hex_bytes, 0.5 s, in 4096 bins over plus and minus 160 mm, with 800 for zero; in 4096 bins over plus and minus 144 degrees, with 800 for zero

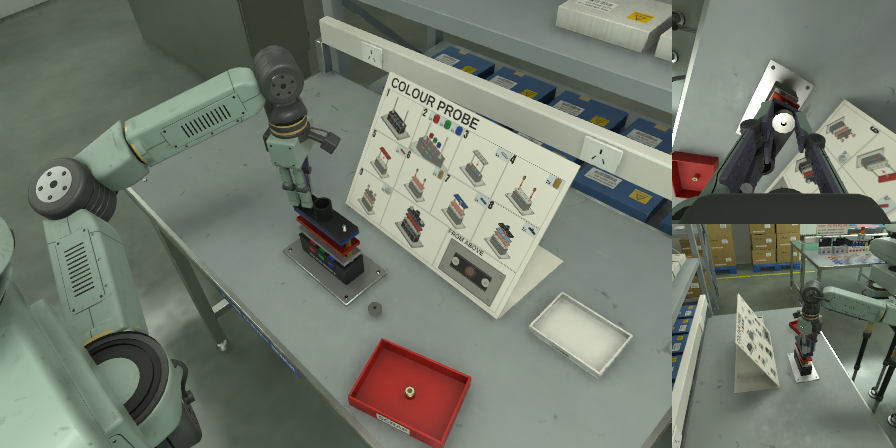R -137 659 725, 0 100 0, 33 0 94, 23. Base. Camera 820, -8 72 69, 99 11 0

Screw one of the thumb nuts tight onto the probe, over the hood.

8067FC8037FF7FFB8DD81800800800
